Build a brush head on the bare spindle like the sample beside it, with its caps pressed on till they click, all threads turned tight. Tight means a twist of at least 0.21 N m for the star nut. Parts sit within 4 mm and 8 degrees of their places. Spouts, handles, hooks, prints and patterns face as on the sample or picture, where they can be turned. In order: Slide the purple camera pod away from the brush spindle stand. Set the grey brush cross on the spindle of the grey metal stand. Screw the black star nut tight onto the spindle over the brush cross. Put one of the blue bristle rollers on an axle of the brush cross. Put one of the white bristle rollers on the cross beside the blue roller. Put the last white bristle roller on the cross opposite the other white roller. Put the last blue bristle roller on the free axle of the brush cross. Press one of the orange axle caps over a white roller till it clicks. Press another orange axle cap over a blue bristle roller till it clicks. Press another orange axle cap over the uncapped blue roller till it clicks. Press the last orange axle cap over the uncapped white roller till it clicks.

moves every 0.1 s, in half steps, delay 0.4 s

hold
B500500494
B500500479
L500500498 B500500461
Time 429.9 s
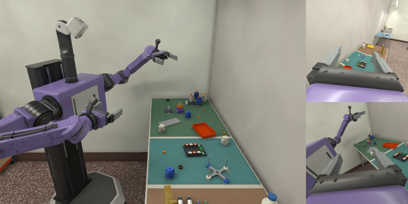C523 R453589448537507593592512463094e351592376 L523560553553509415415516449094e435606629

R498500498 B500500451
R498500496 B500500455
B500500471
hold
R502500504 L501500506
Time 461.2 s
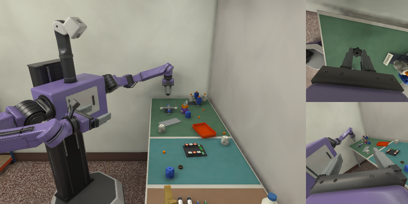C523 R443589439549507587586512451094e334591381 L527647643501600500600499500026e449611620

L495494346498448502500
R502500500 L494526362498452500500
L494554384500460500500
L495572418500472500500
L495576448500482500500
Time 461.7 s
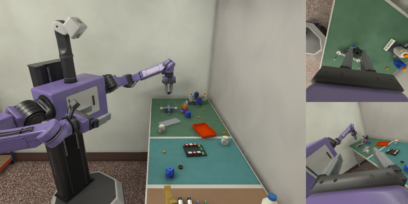C523 R443589439549507587586512450094e333592381 L527636617500600500596500529026e448611620

L498564472
L499548486
L499528494
hold
hold
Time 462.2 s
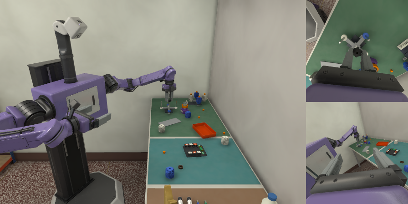C523 R444589439549507587586512450094e334591381 L526646599500600500587500549026e450618618

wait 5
L500502500
L498506500
L498510500
L500514500
L500514500
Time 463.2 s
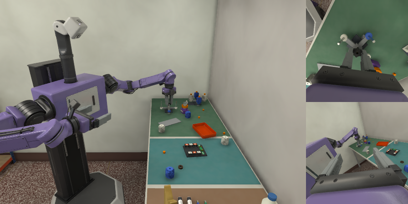C523 R444589439549507587586512450094e334591381 L526651598500600500587500550026e449622616

L500514500
L500514500
L500518500
L500516500
L500512500
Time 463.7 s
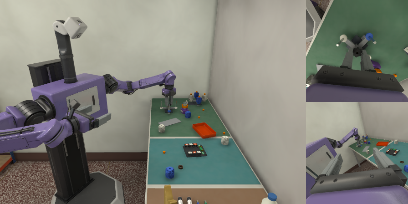C523 R444589439549507587586512450094e334591381 L526653598500600500587500550026e448623616

L500500500
hold
hold
hold
hold
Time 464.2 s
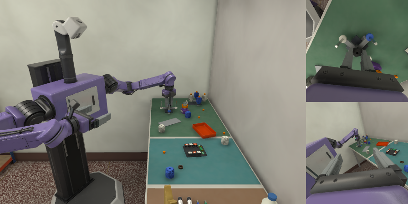C523 R443589438549507587586512450094e334591381 L526655598500600501587500550026e448624616

hold
L500500500498542500500
L500500500498586500500
L500500500498624500500
L500500500498642500500
L500500500500648500500
L500500500500650500500
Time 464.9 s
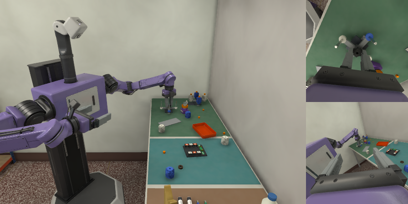C523 R444589439549507587586512450094e334591381 L526655598500600500590500544026e448624616

L502500502500652500500
L502500502500652500500
L502500500500652500500
L502500500500650500500
L504500500500650500500
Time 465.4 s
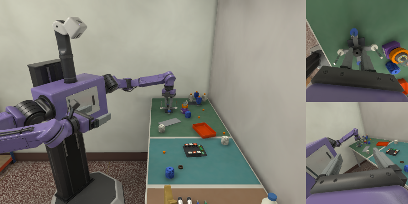C523 R444589439549507587586512450094e334591381 L526655598500600500590500457026e447618619

L504500500500650500500
L504500500500652500500
L504500498500652500500
L504500498500652500500
L504500498500652500500
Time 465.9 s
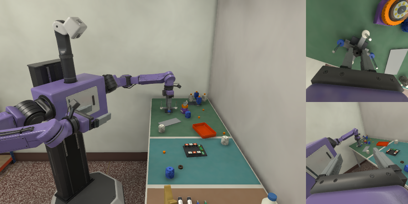C523 R443589439549507587586512450094e334591381 L526655598500600500515500401026e446611621

L504500496500652500500
L504500496500652500500
L502500496500652500500
L502500496500652500500
L501500494500652500500
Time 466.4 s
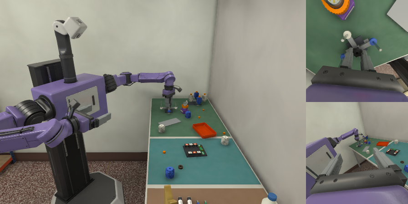C523 R444589439549507587586512450094e334591381 L526655599500600500427500431026e446606622

L501500494500644500500
L499500494500608500500
L499500494500566500500
hold
hold
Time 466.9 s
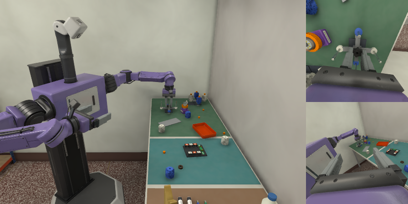C523 R444589439549507587586512450094e334591381 L526655599500600500402500522026e446602622

hold
hold
L498500496500500500515
L498500496500492500500
L498500498500452500500
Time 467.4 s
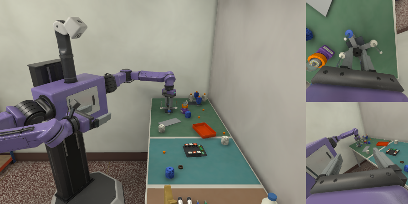C523 R444589439549507587586512450094e334591381 L526655599500600500417500556026e446601622

L498500502500406500500
L498500502500368500500
L500500500500348500500
L500500500500342500500
L500500500500338500500
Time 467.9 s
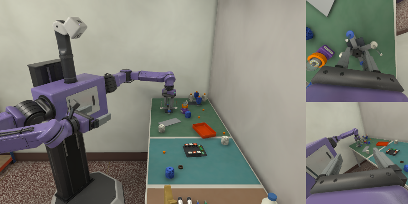C523 R444589438549507587586512450094e333591381 L526655598500600500413500549041e446601622

L500500500500338500500
L500500500500336500500
L500500500500336500500
L500500500500336500500
L500500500500336500500
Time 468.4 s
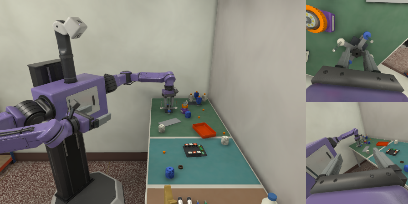C523 R444589439549507587586512450094e334591381 L526655598500600500406500466041e446604622

L500500500500338500500
L500500500500338500500
L500498500502338500500
L500500498500336500500
L500500498500336500500e505538488
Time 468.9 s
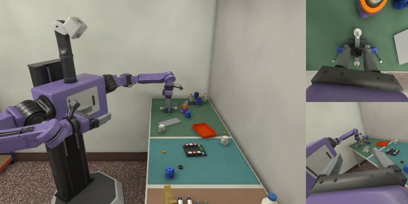C523 R444589439549507587586512450094e334591381 L526655598500600500493500400041e446609621

L500500500500336500500
L500500500500338500500
L500500500500338502500
L500500500500338500500
L500500500500338500500
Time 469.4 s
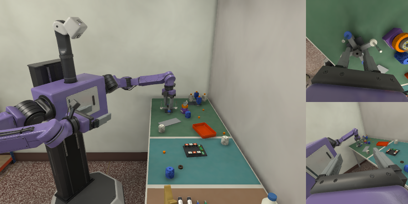C523 R444589439549507587586512450094e334591381 L526655598500600500583500444041e446615620

L500500500500336500500
L500500498500336500500e509530483
L500500498500336500500e505518490
L500500498500338500500e504508496
L500500500500352500460
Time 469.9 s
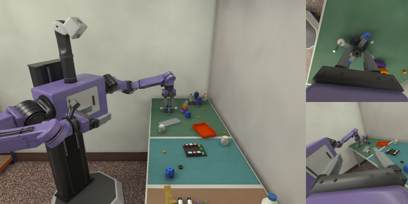C523 R444589439549507587586512450094e334591381 L526655598500600500590500544041e447622617

L500500500500430500500
L500500500500518500500
L500500500500594500500
L500500500500634500500
L500500500500650500500
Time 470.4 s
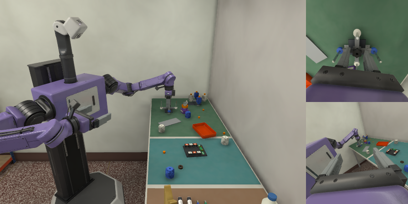C523 R444589439549507587586512450094e334591381 L526655598500600500510500600041e448626615

L500500500500656500500
L500500500500658502500
L500500500500658502500
L500500500500658500500
L500500500500658500500
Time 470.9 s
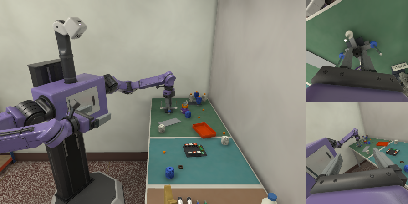C523 R444589439549507587586512450094e334591381 L526655598500600500563500578027e447623617

L498500500500658500500
L498500500500658500500
L498500500500658500500
L500500500500658500500
L500500500500658500500
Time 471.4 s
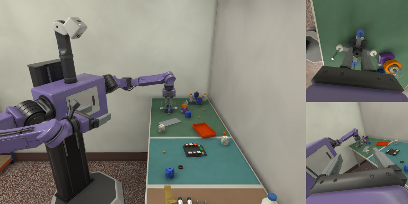C523 R444589439549507587586512450094e334591381 L526655598500600500599500487027e446616620

L500500500500658500500
L498500500500658500500
L498500500500658500500
L498500500500658500500
L498500500500658500500
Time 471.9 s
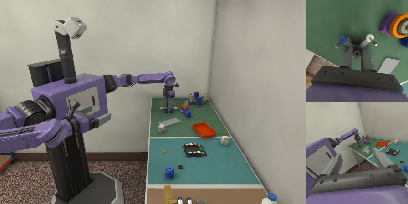C523 R444589439549507587586512450094e334591381 L526655598500600500542500409027e446610621

L498500500500658500500
L498500500500658500500
L500500500500658500500
L500500500500658500500
L500500500500658500500
